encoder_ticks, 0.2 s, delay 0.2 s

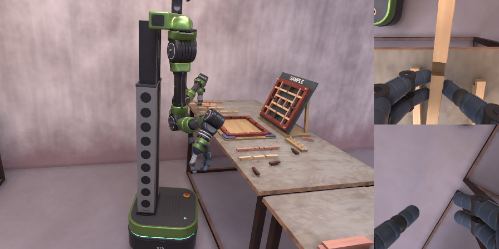R joints 59 -4 120 -39 -100 -119, 206 -560 74, 0 0 -100, 68 73 0, 39, tips 0 -29 145, 12 27 147, -12 27 147. L joints 63 -9 124 -22 -82 -147, 209 561 64, 0 0 -100, -16 99 0, 9, tips 0 13 145, 12 -13 146, -12 -13 146. Torso joints 625. Base. Camera 159 -1630 677, -2 94 -34, 100 4 5
2723,2004,3418,1606,905,691,39,0,-29,145,12,27,147,-12,27,147,2765,1941,3462,1793,1119,374,9,0,13,145,12,-13,146,-12,-13,146,625,0,0,2048

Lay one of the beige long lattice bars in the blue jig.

2724,2005,3415,1607,907,691,39,0,-29,145,12,27,147,-12,27,147,2763,1940,3465,1792,1119,375,0,0,-1,140,12,0,141,-12,-2,141,625,3,80,2171
